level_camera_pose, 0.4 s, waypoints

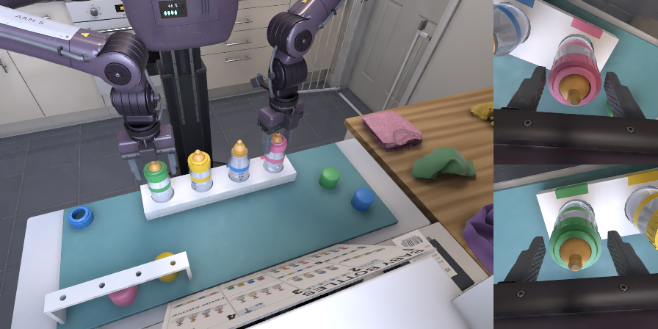R -199 535 466, 0 100 0, 97 0 25, 70. L 98 533 573, 0 100 0, 78 0 63, 66. Base. Camera 670, 2 73 68, 100 -3 0
R450634367500600500597500525070 L525633393500600500578500563066 B500500500

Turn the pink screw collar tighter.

R450625367500600500597500525070 L524632394500600500544500590066
